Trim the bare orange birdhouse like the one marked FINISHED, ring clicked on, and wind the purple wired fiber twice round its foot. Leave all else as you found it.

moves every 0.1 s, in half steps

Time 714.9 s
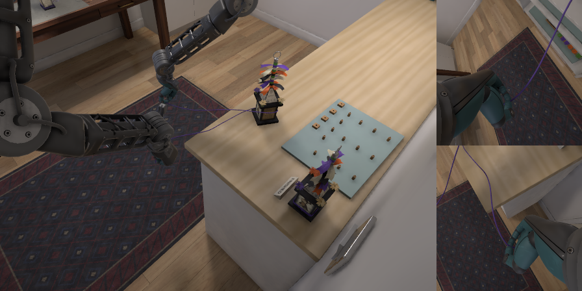C552 R450682389436567539569572490000t518537606i519550607m507545563r489543555e426569318 L443706474453584473457451424000t517461605i520452606m507455563r490457556e518594475

R500500500
hold
hold
R497500503499498502500 L500502500
R495500506500498504500 L499506502499500502500
R492502514500496509500 L497510503498502504500
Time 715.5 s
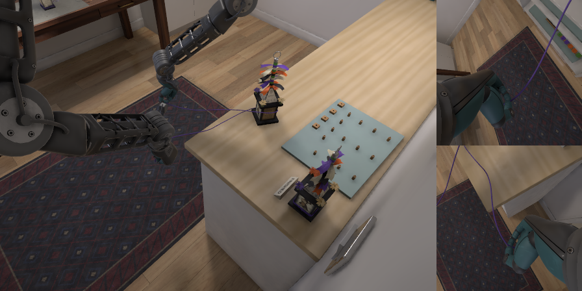C552 R449682390434565538568573491000t518537606i519550607m507545563r489543555e426570318 L443707474452583472457451424000t517461605i520452606m507455563r490457556e518594475

R485502518499494513500 L496514505498504504500
R483500523497492516500 L494518504497504503500
R481498527498492519500 L493522506497504503500
R482500529498492519500 L492524507496504505500
R481502527498492519500 L493522506498504505500
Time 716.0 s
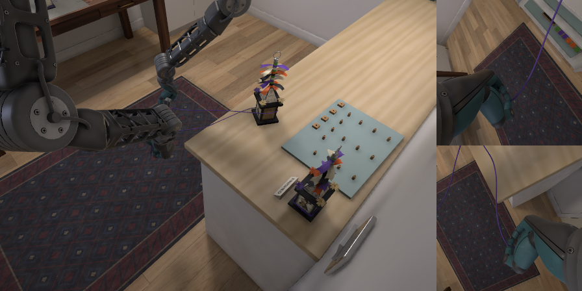C552 R444682396423555532556583494000t518537606i519550607m507545563r489543555e432574323 L441712476448581472457447427000t517461605i520452606m507455563r490457556e513594474

R484500526496492518500 L495520506498504504500
R486500522497492516500e528512521 L497516503498504504500
R490500517499496511500e522508514 L496512505498504504500
R494500508499498506500 L497508503
R497500503
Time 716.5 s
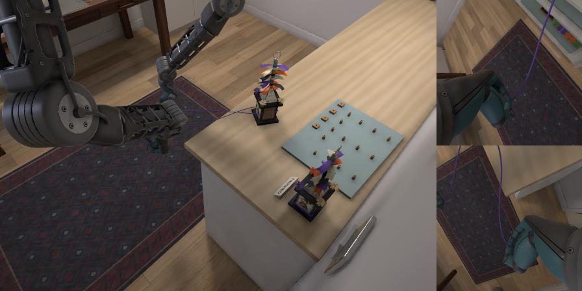C552 R441682401416546527547588495000t518537606i519550607m507545563r489543555e438577327 L440716477445579472456445429000t517461605i520452606m507455563r490457556e508594473

hold
hold
hold
R504502502499500502500 L498500495500498500500
R507504503498500504500 L495498487499496502500
R515508507495502506500 L488496473498490504500
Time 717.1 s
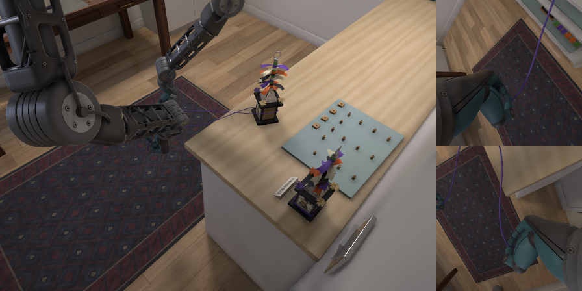C552 R442682401415545527546589494000t518537606i519550607m507545563r489543555e439577328 L440715476445579471457444429000t517461605i520452606m507455563r490457556e508594473

R519512506491504509500 L483494464500486504500
R525514512491506511500 L479492453499484506500
R527516512492506514500 L478490446499482506500
R528518515491506516500 L477490444499480508500
R529518513489506515500e524520548 L478490442499480508500
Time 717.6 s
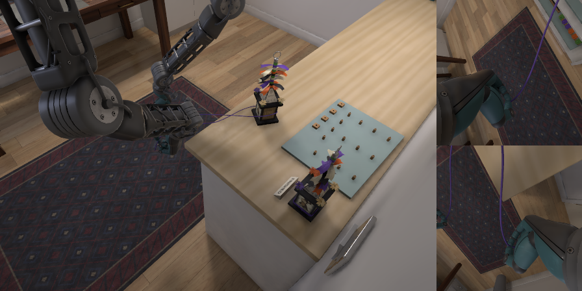C552 R448686404412538528535593485000t518537606i519550607m507545563r489543555e446582337 L435713463447576462472442423000t517461605i520452606m507455563r490457556e508594469

R528518515490506513500e514522552 L482492443499480506500
R527518512492506514500e516520551 L484492442499480506500
R524516511492506514500 L486492448499482506500
R522512510493504510500 L490494454498484505500
R515508507495502506500 L491496467498490505500
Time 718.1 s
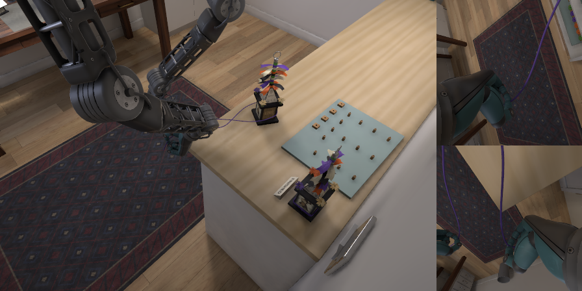C552 R455690407409529530522595476000t518537606i519550607m507545563r489543555e451586350 L431711448450572452489440421000t517461605i520452606m507455563r490457556e506594465

R506506505496502505500 L493496481498494504500
R505502502 L499498493
hold
hold
L500500500
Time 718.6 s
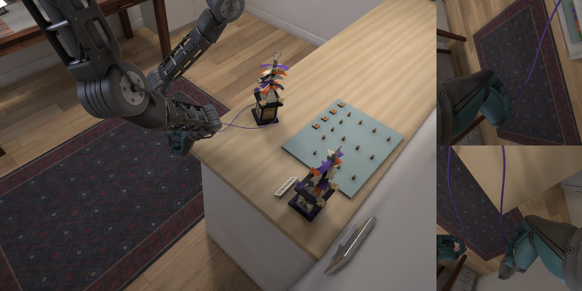C552 R456690408409528530520594474000t518537606i519550607m507545563r489543555e453587353 L430711445450571451492439421000t517461605i520452606m507455563r490457556e506594465

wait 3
R497498503 L501498507503500499500
R492496507502496501500 L502496514504502495500
R484492515503492499500 L506492529506506492500
R478486523503490499500 L509490544507510490500
R474482528501488498500 L512488556510512487500
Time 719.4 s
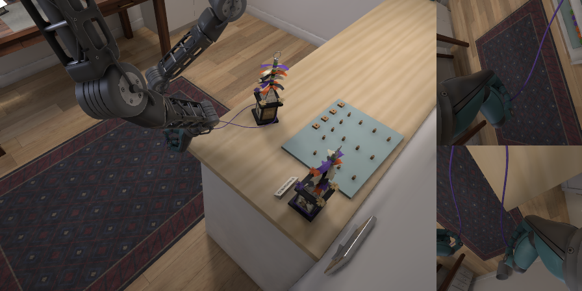C552 R453688411408528526522595476000t518537606i519550607m507545563r489543555e452587353 L432709451452576456486443419000t517461605i520452606m507455563r490457556e508594467

R473482530502486496500e480506504 L512486560513512486500
R471480531503486497500e478508505 L514484561513512486500
R471480531503486497500e485506504 L514484561511512485500
R474482528503488497500e485506504 L518486561511512485500
R475482526503490499500e477508507 L521488560511512485500
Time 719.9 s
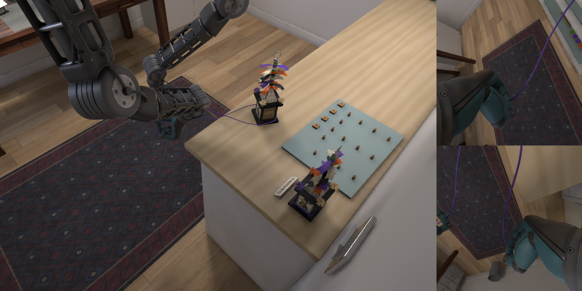C552 R446683418406530515527594482000t518537606i519550607m507545563r489543555e448588353 L436706468458586470470455416000t517461605i520452606m507455563r490457556e511594472

R476484524503490499500e481508507 L521488560511512485500
R480484524503490497500 L522488563510510487500
R482486520503492497500 L525488562508508486500
R483486519502494496500 L525490562508508488500e504494530
R484488515502494496500 L525492560507508490500e502492538
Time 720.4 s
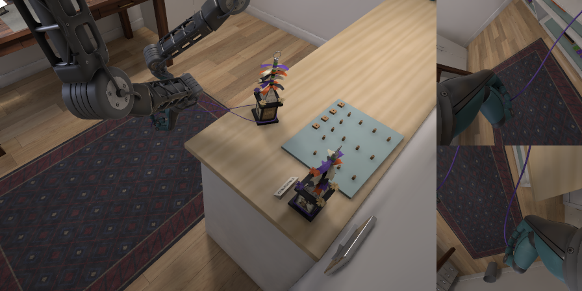C552 R441679424406532509531594486000t518537606i519550607m507545563r489543555e444589354 L442703485467592481457467416000t517461605i520452606m507455563r490457556e512593478

R489490515503496497500e483504503 L528494559506508492500e506492536
R491494509503496497500e479506503 L526496554505506494500
R493496506e481504502 L521496547504504495500
R497498503e488502501 L514496533502504496500
R498498504501500498500 L511498520
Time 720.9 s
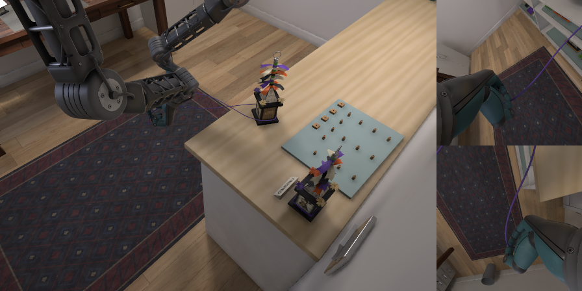C552 R439678426406534507533594489000t518537606i519550607m507545563r489543555e440590355 L449701499471595486451473417000t517461605i520452606m507455563r490457556e514592485

L503500508
hold
hold
hold
R501500492501500503500 L500504500500502500500
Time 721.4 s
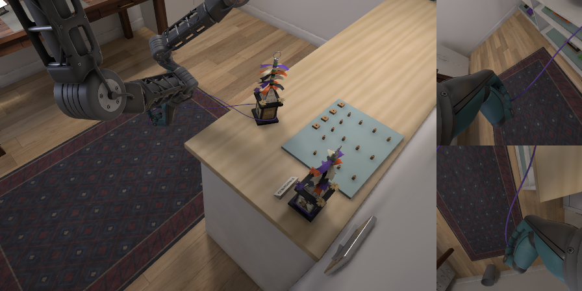C552 R439678426406534507534594489000t518537606i519550607m507545563r489543555e440590355 L449702500471595486450473417000t517461605i520452606m507455563r490457556e515591486

R503502484502500505500 L497506501499504502500
R506504468501502512500 L495510502496508505500
R510504454503502517500 L494516504495512506500
R514506440503504521500 L493520506494516508500
R515508434505504522500 L493522506494518508500
